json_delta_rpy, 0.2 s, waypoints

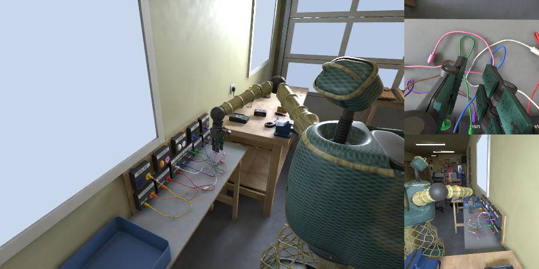R 597 -319 195, -1 1 -100, 46 89 0, 25. Base. Camera 325 843 942, 27 -84 -48, -96 -29 -2

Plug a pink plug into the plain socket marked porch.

{"arm": {"position": {"x": -0.1, "y": -18.6, "z": -4.4}, "rotation": {"roll": 0.0, "pitch": 0.0, "yaw": -8.0}, "grip": 0.50}}
